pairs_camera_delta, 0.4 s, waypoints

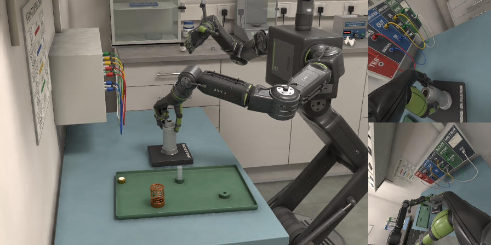R 73 -336 1930, 30 40 -87, -92 36 -16, 96, tips 15 -12 123, 21 106 124, 4 106 125, -13 107 122, -28 104 102. L -49 14 1653, 0 94 34, 75 23 -62, 38, tips 17 -19 124, 24 -71 125, 6 -73 125, -9 -40 58, -21 -40 53. Base. Camera 1519, 0 -93 -36

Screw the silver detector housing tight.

R: position x=+0 y=+0 z=+0 rotation rx=+0.1 ry=+0.0 rz=+0.1 | L: position x=+0 y=+1 z=-3 rotation rx=-0.1 ry=+38.3 rz=+14.0 grip=-14 thumb thumb_x=+0 thumb_y=-31 thumb_z=-9 index index_x=-2 index_y=+16 index_z=-4 middle middle_x=+0 middle_y=+15 middle_z=-5 ring ring_x=+0 ring_y=-1 ring_z=-1 little little_x=+0 little_y=-1 little_z=-1 | base forward=+0 left=+0 turn_left=+0.0
